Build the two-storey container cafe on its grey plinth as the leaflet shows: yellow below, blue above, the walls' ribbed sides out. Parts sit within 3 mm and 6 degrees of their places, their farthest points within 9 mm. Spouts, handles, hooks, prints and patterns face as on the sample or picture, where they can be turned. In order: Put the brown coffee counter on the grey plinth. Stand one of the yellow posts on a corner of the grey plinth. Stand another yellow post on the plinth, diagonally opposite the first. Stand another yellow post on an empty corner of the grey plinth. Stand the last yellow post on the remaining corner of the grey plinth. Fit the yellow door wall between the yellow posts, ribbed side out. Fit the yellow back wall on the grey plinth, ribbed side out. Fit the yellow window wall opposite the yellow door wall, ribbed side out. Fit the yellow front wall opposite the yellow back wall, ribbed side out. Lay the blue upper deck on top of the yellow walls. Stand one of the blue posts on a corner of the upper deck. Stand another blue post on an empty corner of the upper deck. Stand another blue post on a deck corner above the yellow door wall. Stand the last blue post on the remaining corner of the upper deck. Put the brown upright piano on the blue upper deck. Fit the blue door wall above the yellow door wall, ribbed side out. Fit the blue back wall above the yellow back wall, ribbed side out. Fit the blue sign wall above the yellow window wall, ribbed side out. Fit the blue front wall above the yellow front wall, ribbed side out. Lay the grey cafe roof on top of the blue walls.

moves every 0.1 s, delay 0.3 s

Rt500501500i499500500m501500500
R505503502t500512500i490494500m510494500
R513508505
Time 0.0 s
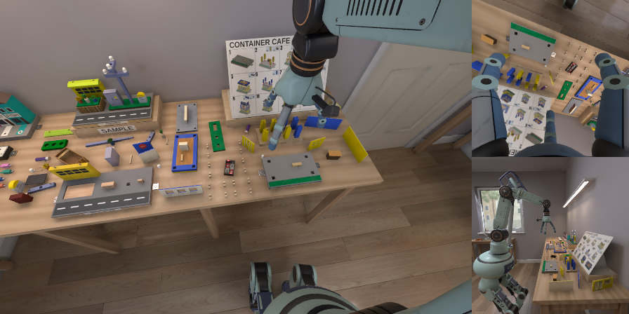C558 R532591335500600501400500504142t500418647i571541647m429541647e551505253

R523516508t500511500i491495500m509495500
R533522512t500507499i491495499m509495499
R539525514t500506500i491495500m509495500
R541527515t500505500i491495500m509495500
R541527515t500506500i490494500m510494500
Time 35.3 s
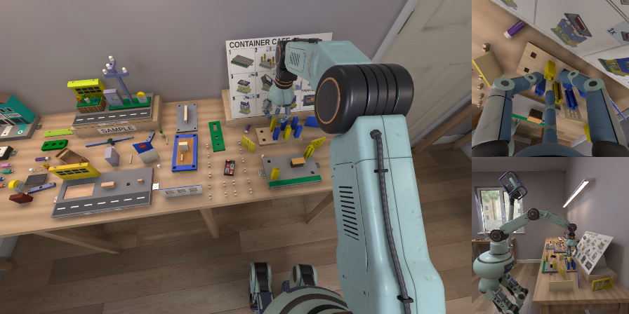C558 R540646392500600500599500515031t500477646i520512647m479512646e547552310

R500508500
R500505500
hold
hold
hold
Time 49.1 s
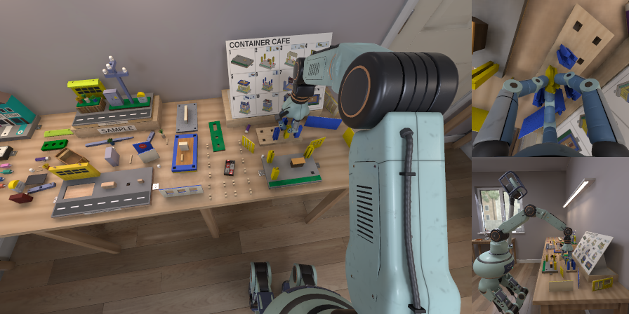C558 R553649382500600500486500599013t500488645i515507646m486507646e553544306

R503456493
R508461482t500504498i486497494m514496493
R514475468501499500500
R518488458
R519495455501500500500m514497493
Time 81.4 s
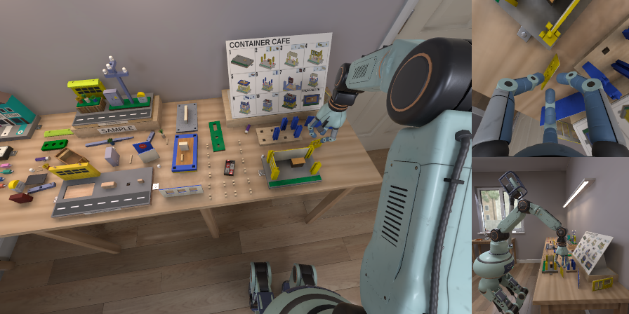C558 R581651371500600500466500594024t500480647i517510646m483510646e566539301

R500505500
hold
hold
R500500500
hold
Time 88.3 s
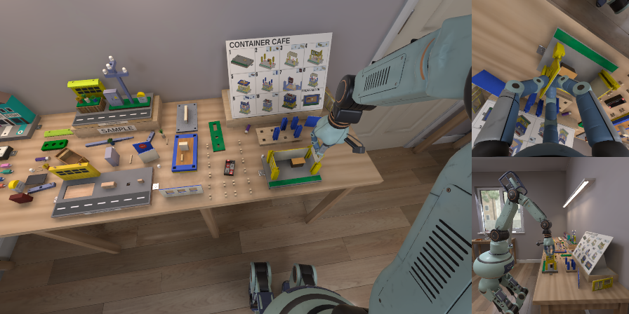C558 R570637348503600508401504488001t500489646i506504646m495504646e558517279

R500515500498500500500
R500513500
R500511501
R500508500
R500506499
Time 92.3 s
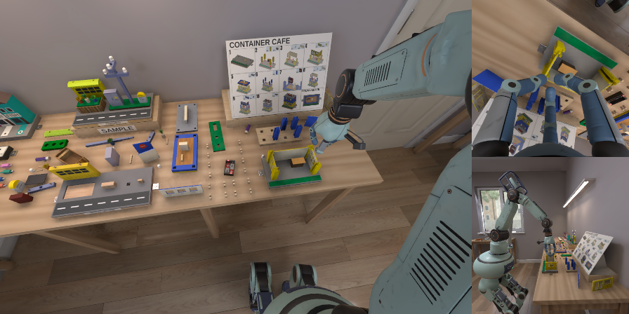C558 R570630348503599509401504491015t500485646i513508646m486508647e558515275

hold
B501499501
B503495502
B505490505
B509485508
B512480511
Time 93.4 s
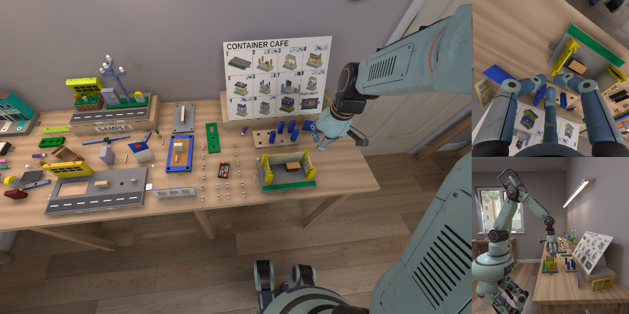C558 R570629348504600509401504491015t500485646i513508646m486508647e556514273

B521465519
B522464520
R501500500 B521465518
B520466517
B518469517
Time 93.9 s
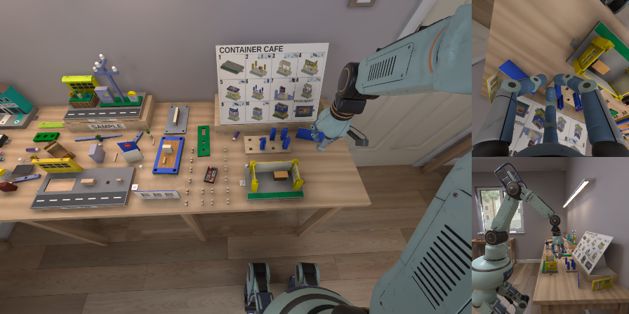C558 R570629348503600509401504491015t500485646i513508646m486508647e558515274

B517472516
B514476513
B512479510
B510483508
B507489506
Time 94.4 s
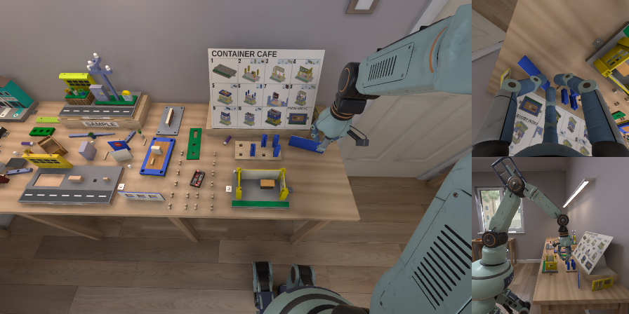C558 R570630348503600509401504491015t500485646i513508646m486508647e557515274

B504494504
hold
hold
hold
hold
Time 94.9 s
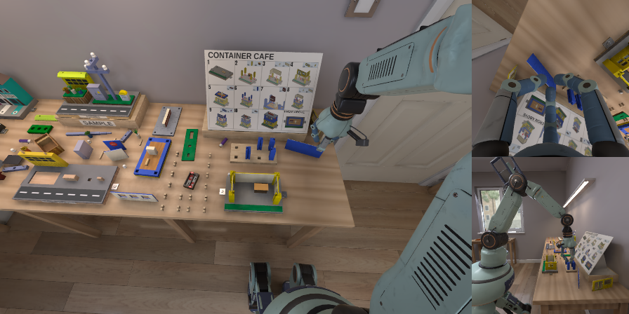C558 R570629348503600509401504491015t500485646i513508646m486508647e558515274

hold
R504497510t500495500i504502500m496502500
R509494521499499501500
R514492534497498501500t500496500
R518489543497497501500
R520487547497497501500
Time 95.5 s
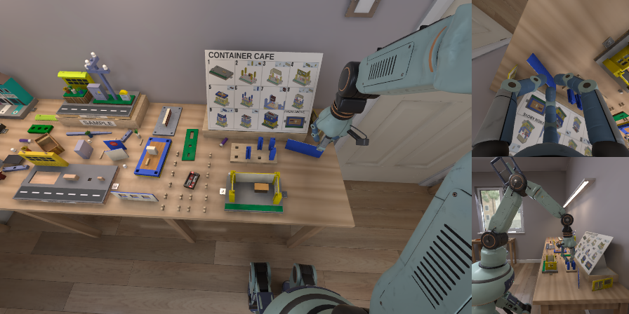C558 R571628351503600509401504490018t500483646i514508646m485509647e559516277

R520488547497497501500
R520489549498497501500
R519495547498498501500
R516513539498498500500
R511533527
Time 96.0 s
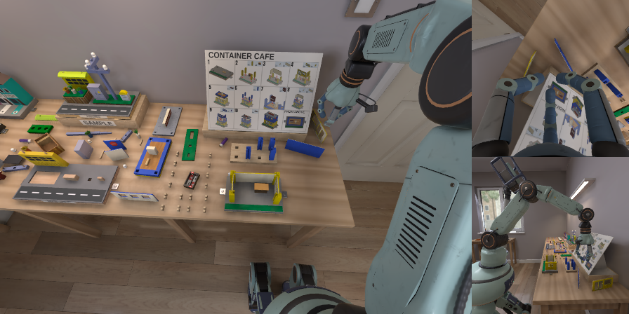C558 R582622377500600502401501484023t500480646i517510646m483510647e565532295

R506545513500499500500
R502547503
R500539500
R499527500
R500513500
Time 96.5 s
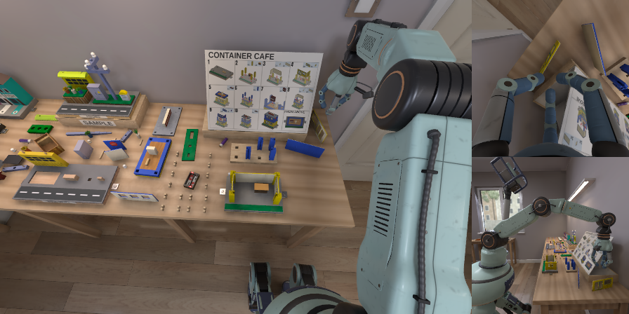C558 R587636389500600499402500482023t500480646i517510646m483510647e569552309

R500505500
hold
hold
R502507499
R503514499501501500500
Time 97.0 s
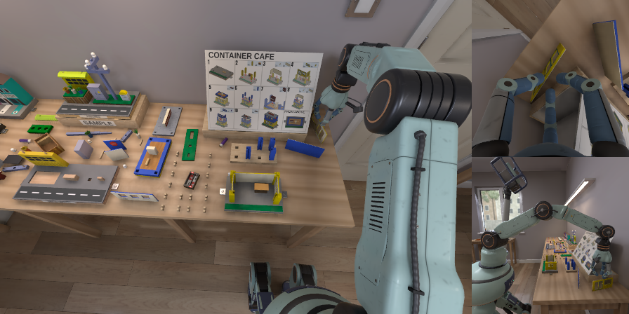C558 R587646389500600499402500482023t500480646i517510646m483510647e569554310

R502516500
R501513500
R500511500
R500508500
R500506500
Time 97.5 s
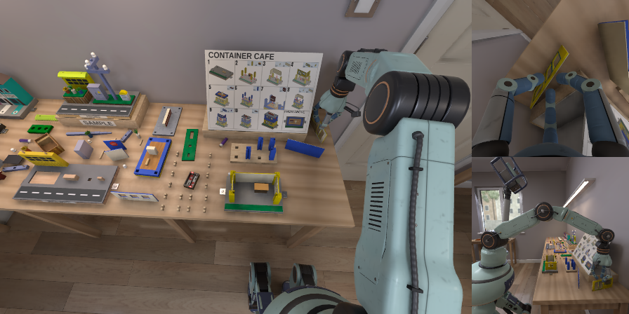C558 R588652389500600500401500483023t500480646i517510646m483510647e570556311

hold
R500501500
hold
hold
hold
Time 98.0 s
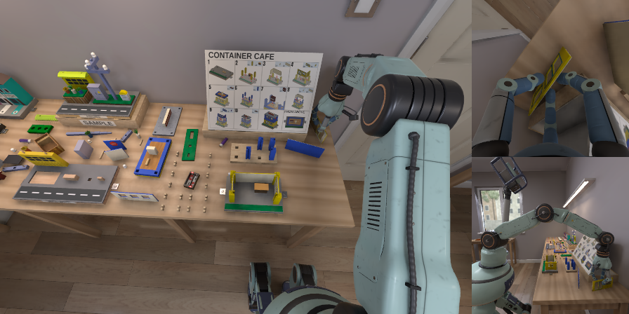C558 R588655389500600500401500483023t500480646i517510646m483510647e570558311

Rt500505500i496498500m505497500
hold
Ri496498500
Rt500505500i496497500m505497500
Rt500505500i496497500m505497500
Ri496497500m505497500
Rt500505500i495498500m505497499
Rt500499500i499500500m506496499
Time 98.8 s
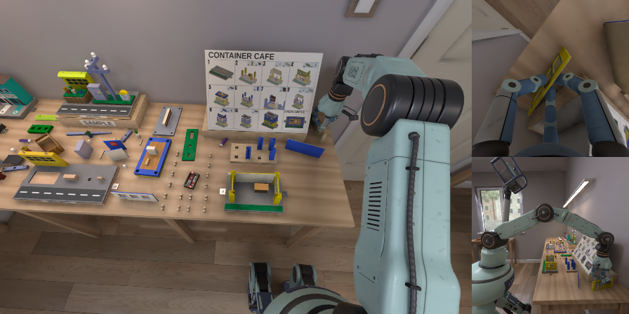C558 R588655389500600500401500483011t500486647i512507647m488507647e570558311

Rt500502499i498499499m502498499
Rt500505497i495495496m506495496
Rt500510495i490493494m509493493
Rt500511495i488493493m512492492
Rt500511495i490494494m510493493
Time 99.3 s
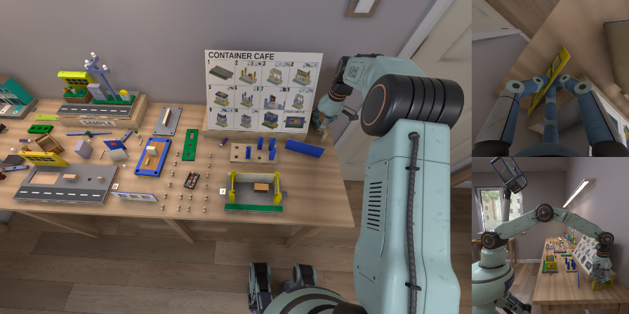C558 R588655389500600500401500483005t500488647i509506647m493505647e570558311

Ri490493493
hold
hold
R500492500
R500483500
R500472500
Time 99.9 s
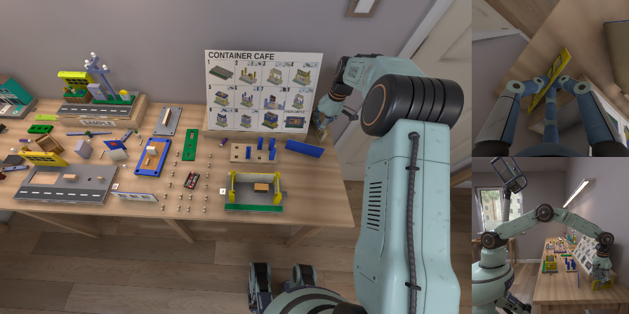C558 R588655389500600500401500483001t500489647i506505645m495504646e570558311

R500463499
R500454499
R497451497499502500500
R490454488499507500500
R483461477499513500500
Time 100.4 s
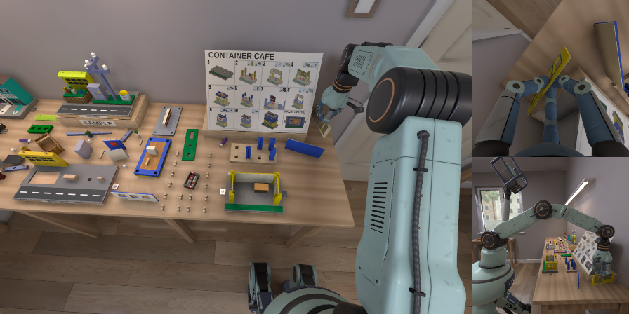C558 R588638389500600501401500483001t500489647i506505645m495504646e569550308

R476475467499519499500
R471489461499522499500
R469497459499524500500
R469499458499524500500
R470500457499524499500
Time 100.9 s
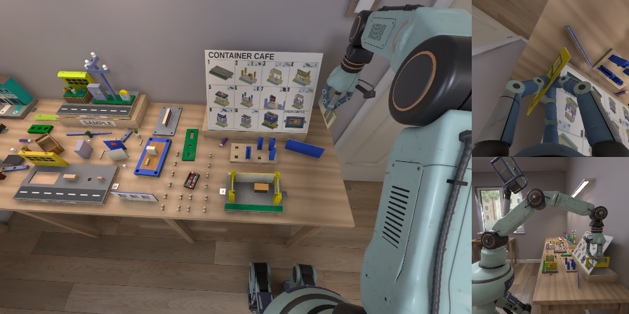C558 R578621375501600500401501510001t500489647i506505645m495504646e563531294

R469500458499524499500
R468500459499524500500
R468500459499525500500
R467499461499525499500
R464499462499525499500
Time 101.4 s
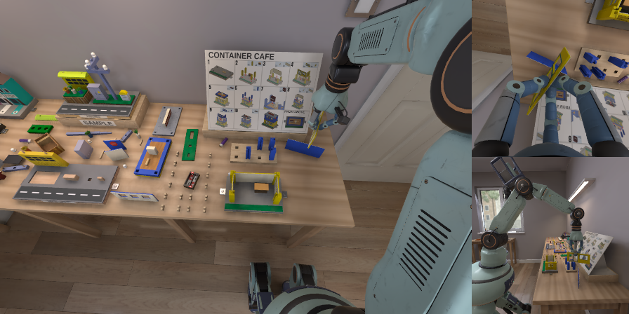C558 R563621355502600499413502549001t500489647i506505645m495504646e555516277

R462500464499525500500
R461500467498524500500
R460500470498524500500
R457500471499525500500t500511494m509494494
R456500471499525500500
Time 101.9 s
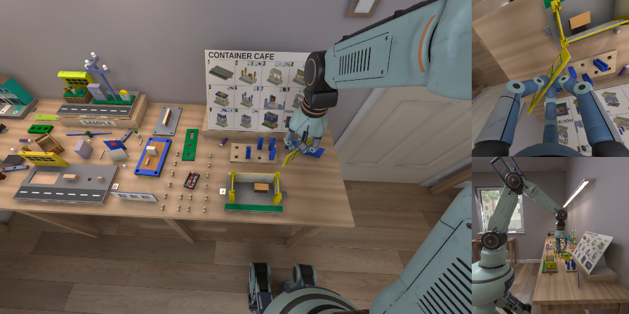C558 R543621334503600498445503583001t500489647i506505645m495504646e551509263

R457501473499524501500m510493493
R459507476499523501500t500510495
R463514479499520501500
R477519487499512501500
R490520495499505500500
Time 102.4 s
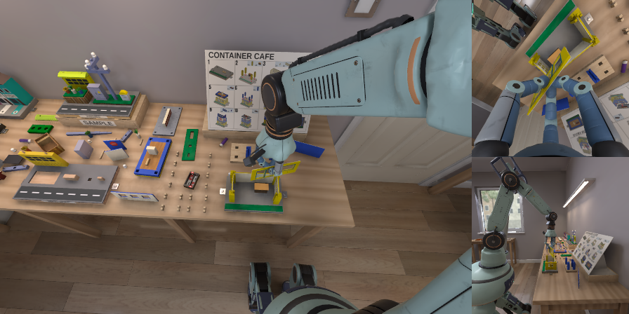C558 R518622317502600496492504600001t500490646i506505645m495505646e547507257

R498513499
hold
R501500500500500501500
hold
hold
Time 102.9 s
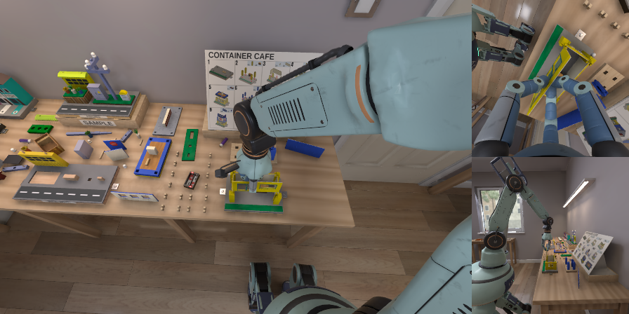C558 R512629313501600495503505600001t500489647i506505645m495505646e544508261

R498504501499502497500
R498507501499503494500
R498507500500501495500
R499505500
R500504500
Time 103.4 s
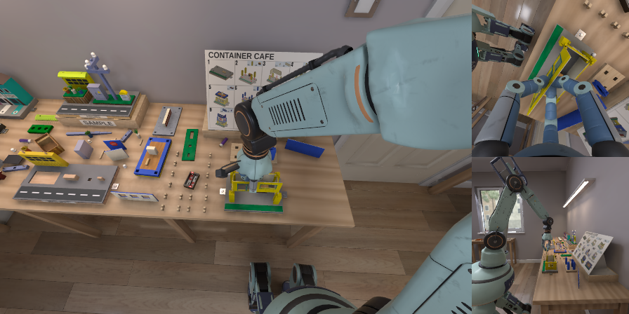C558 R511630313503600494505506600001t500489647i506505645m495505646e542509263

R501504500
R500504500
R500504500
R499505500
R499505500
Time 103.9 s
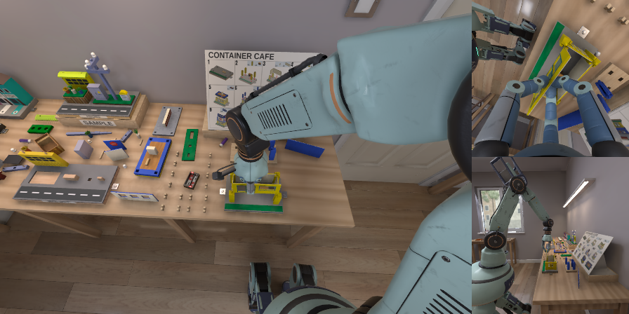C558 R511633313506600494505506600001t500489647i506505645m495505646e541510265

R499504500
R500503500
R501503500
R501503500
hold
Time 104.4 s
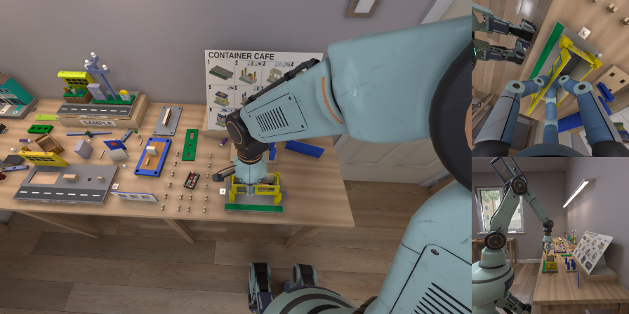C558 R511636313506600494505506600001t500489647i506505645m495505646e540511266

hold
hold
R501509500500500502500
R502518500500500504500
R502520500500500504500
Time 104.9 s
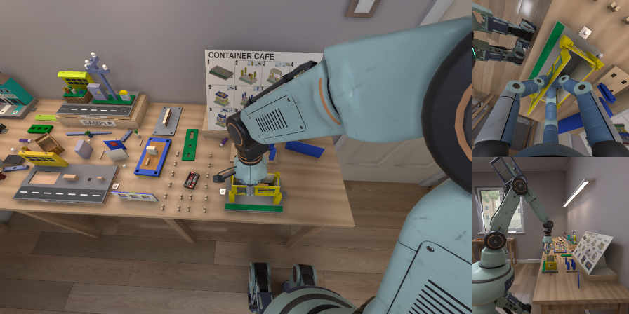C558 R511636313506600494505506600001t500489647i506505645m495505646e540511267

R502518500
R501516500
R500514500
R500511500
R500508500
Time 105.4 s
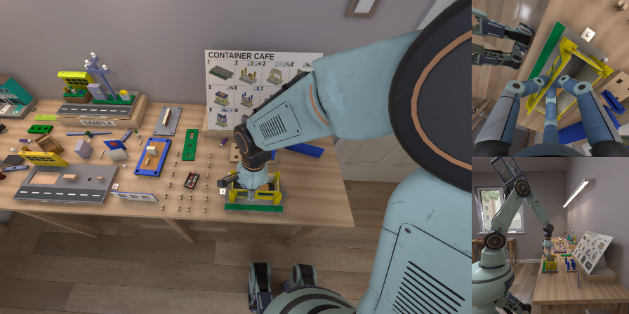C558 R512646313502600494505506600001t500489647i506505645m495505646e539514272

R500505500
R500504500
hold
R500501500
hold
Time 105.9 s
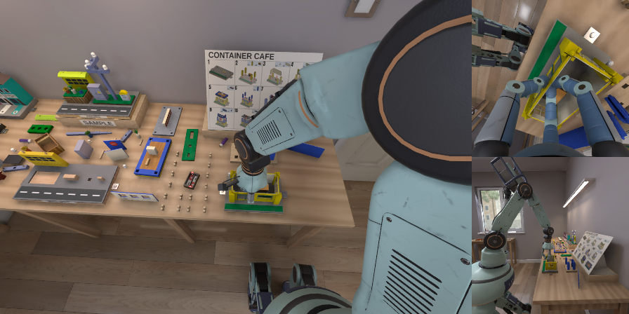C558 R512650313502600494505506600001t500489647i506505645m495504646e537516275

hold
R501503500499500500500t500514492i485490489m516490488
R501504500498501499500t500517490i482489487m518488486
R501505501497501498500m518488486
R501506501497500498500
R501505500498500498500
hold
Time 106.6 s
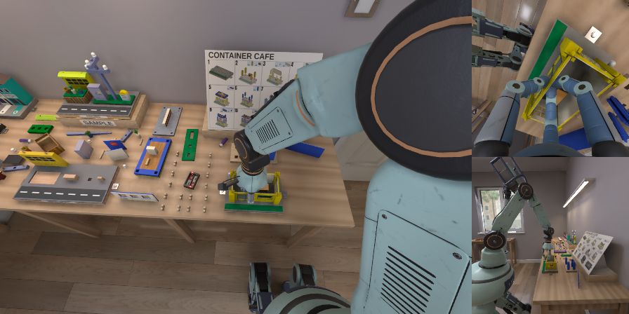C558 R512651313503600492506508599000t500490646i506504645m496504645e537517276

hold
Rt500513493i486491490m514491490
Rt500504498i495497497m505497497
Rt500499500i501500500m499500500
Rt500497500i503502500m497502500
R500502500t500495500i504502500m496502500
Rt500494499i505503500m493503500
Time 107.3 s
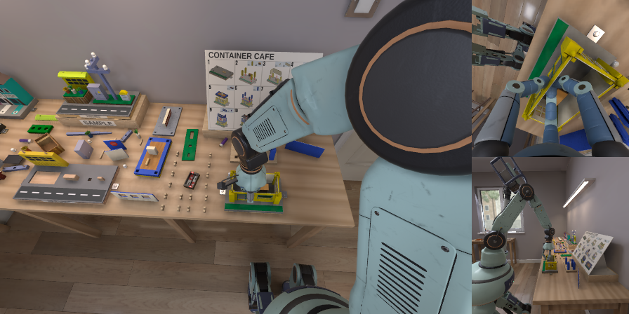C558 R512651313504599490506510599001t500489646i507505645m495505645e536518278

Rt500495500i505502501m493503501
Rt500498500i505502501m494502501
R500500500i503501501m496501501
hold
hold
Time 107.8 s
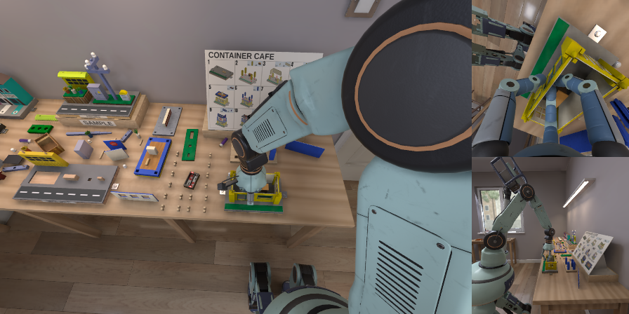C558 R512652313505599490506510599015t500482646i512508646m488508646e536518278

R500489500t500493500i507504500m493504500
R500476500
R500463500
R500455500
R500461499
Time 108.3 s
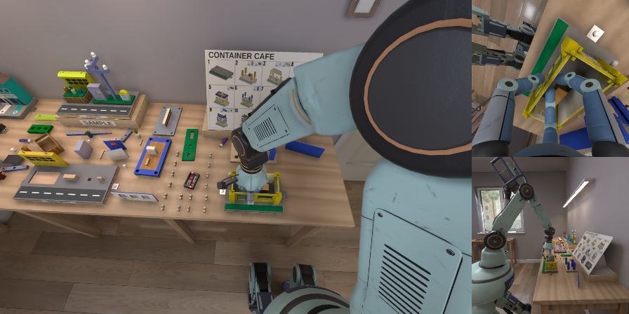C558 R512645313505599490506510599030t500477646i519512646m480512646e537516274

R500472500
R500487501
R500496500
R500500500
hold
